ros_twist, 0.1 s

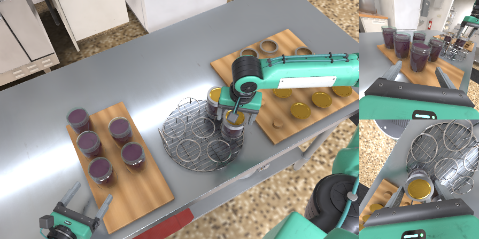R 390 -425 102, 0 0 -100, 87 49 0, 84. L 557 13 67, 33 -91 -24, -94 -34 0, 92. Base. Camera 194 31 882, 35 -38 -86, -75 -66 -2

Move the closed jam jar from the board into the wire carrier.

right_twist: {linear: {x: 0.000, y: 0.000, z: 0.000}, angular: {x: 0.00, y: 0.00, z: 0.00}}
right_gripper: {position: 0.084}
left_twist: {linear: {x: 0.000, y: 0.000, z: 0.000}, angular: {x: 0.00, y: 0.00, z: 0.00}}
left_gripper: {position: 0.092}
cmd_vel: {linear: {x: 0.000, y: 0.000}, angular: {z: 0.00}}
